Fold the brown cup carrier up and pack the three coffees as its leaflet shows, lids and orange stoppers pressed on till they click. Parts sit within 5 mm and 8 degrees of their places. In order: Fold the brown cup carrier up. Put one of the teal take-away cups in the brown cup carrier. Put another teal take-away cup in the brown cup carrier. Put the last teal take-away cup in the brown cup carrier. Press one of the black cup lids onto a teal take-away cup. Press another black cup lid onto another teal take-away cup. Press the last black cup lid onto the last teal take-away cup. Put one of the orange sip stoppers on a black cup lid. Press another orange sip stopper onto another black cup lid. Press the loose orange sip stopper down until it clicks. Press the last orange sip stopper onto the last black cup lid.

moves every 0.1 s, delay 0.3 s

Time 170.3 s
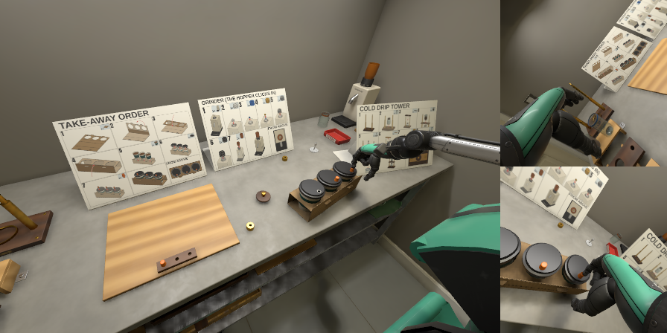C540 R600611380499600503474497597033t515514625i515580625m506543574r490540566l479539559e618535278 L367582270478588542505544410096t515510624i521396625m504396625r488395622l472398604e414587163 E474536

R500499501
R499494502
R497490501
R488482499501497499500i500500501
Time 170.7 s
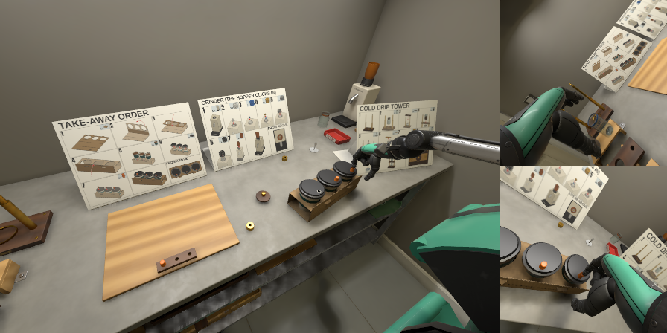C540 R600610380499600502474498597033t515514625i515580625m506543574r490540566l479539559e618535277 L367582270478588542506544410096t515510624i521396625m504396625r488395622l472398604e414586163 E474536

R477477498504493498500i500501500
R463477497508489498500i500501500e504501491
R451481496510486498500
R444484495511484498500
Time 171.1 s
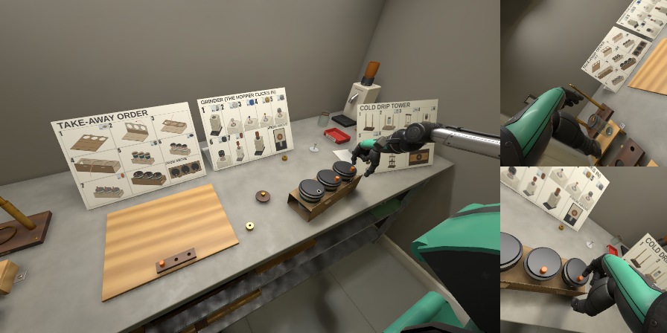C540 R597605380500600502471498596032t515514625i515578626m506543574r490540566l479539559e617534276 L367581270478588542505544410096t515510624i521396625m504396625r488395622l472398604e413586162 E474536

R443487493510484498500
R443488491509485500500
R443489490509485501500
R444490489509486501500
